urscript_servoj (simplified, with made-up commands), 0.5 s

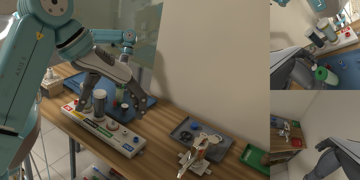R joints 101 57 -43 113 82 -115 47, 418 -302 466, 0 0 -100, 100 -1 0, 96, tips 15 -12 123, 21 106 124, 4 106 125. L joints 55 56 -42 73 104 -96 -89, 452 369 132, 0 -1 -100, 18 98 -1, 58, tips 15 -10 125, 24 -82 125, 6 -83 125. Torso joints 373. Base. Camera 425 -706 771, 8 84 -53, 99 -3 10
right: servoj([1.7585, 0.9916, -0.7436, 1.9636, 1.4236, -2.0110, 0.8237])
right: rq_move(0)
right: set_thumb([0.015, -0.012, 0.123])
right: set_index([0.021, 0.106, 0.124])
right: set_middle([0.004, 0.106, 0.125])
left: servoj([0.9600, 0.9724, -0.7412, 1.2742, 1.8085, -1.6793, -1.5551])
left: rq_move(101)
left: set_thumb([0.015, -0.010, 0.125])
left: set_index([0.024, -0.082, 0.125])
left: set_middle([0.006, -0.083, 0.125])
set_torso([0.373])
set_base([0.000, 0.000, 0.0000])

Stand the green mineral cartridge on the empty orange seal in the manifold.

left: servoj([0.9270, 0.9554, -0.7469, 1.2457, 1.7904, -1.6485, -1.5943])
left: rq_move(138)
left: set_thumb([0.015, -0.016, 0.125])
left: set_index([0.024, -0.073, 0.125])
left: set_middle([0.006, -0.074, 0.125])
set_base([0.000, 0.000, -0.0001])
